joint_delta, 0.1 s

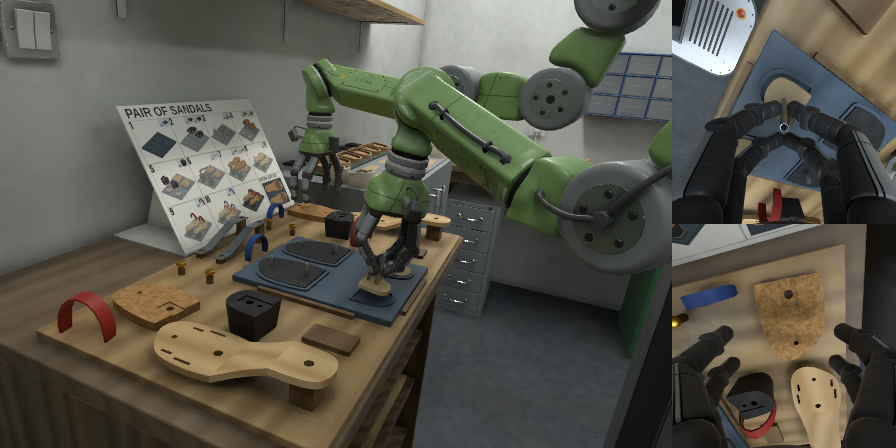R joints 9 19 57 20 139 120 -128, 607 -279 78, -2 1 -100, -21 -98 0, 99, tips 19 -58 147, 18 57 146, -18 57 147, -18 -57 147. L joints -36 -52 79 82 129 127 20, 342 34 77, 15 0 -99, 85 51 13, 4, tips 19 10 146, 18 -10 146, -18 -6 146, -18 6 146. Torso joints 771. Base. Camera 155 671 365, 36 -87 -33, -91 -41 7

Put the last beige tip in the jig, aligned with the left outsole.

R512556420484538425447501t500500500i500500500m500500500r500500500 L500497500503500501502496t500494497i500508497m500508496r500492496
